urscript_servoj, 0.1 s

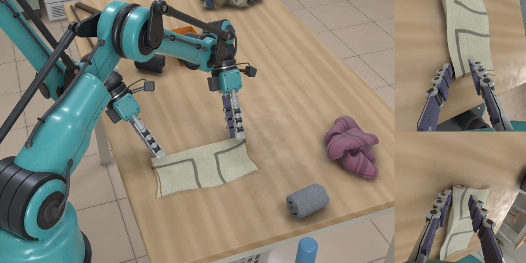R joints 3 66 126 -25 110 36, 628 -315 39, -37 -37 -85, -59 -61 52, 34. L joints -22 48 157 37 80 -19, 472 -161 42, -6 -62 -79, -59 -61 52, 34. Torso joints 181. Camera -363 -686 937, 68 33 -65, 43 -90 -1
servoj([0.0588, 1.1568, 2.1927, -0.4334, 1.9213, 0.6305]) # right
rq_move(179) # right
servoj([-0.3804, 0.8313, 2.7462, 0.6458, 1.3900, -0.3355]) # left
rq_move(179) # left
set_torso([0.181])

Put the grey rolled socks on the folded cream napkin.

servoj([0.0569, 1.0960, 2.1377, -0.3790, 1.8832, 0.6498]) # right
servoj([-0.3754, 0.7426, 2.6690, 0.5903, 1.3725, -0.3542]) # left
